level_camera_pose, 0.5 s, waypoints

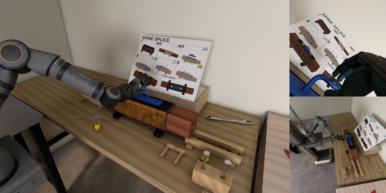R -22 352 703, 38 71 59, 43 -70 57, 27, tips 12 20 105, 17 60 105, 3 59 105. Base. Camera 1348, -1 48 88, 100 2 0
R495588426538571559543430557027t500500500i500500500m500500500 B500500500

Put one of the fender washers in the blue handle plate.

R492578421538572559543430557028i500499500
